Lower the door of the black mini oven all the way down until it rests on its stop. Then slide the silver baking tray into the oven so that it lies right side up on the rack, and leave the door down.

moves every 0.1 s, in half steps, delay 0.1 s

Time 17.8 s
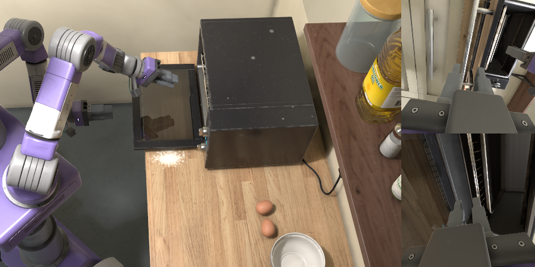C559 R497850513584553508553415505018e433758466 L444889506599504513504400500028e378820531

hold
R502500501
hold
hold
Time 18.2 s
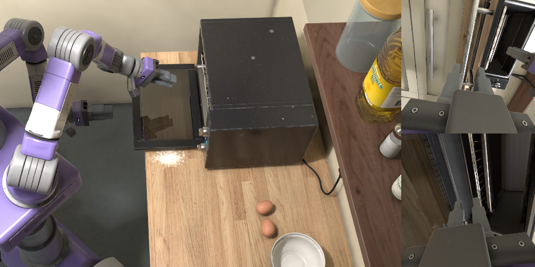C559 R497850513584553508553415505018e433758466 L444889506599504513504400500028e378819531

hold
hold
hold
hold
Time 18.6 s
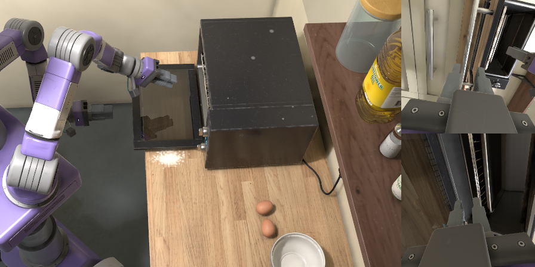C559 R497850513584553508553415505018e433758466 L444889506599504513504400500028e378819531

done
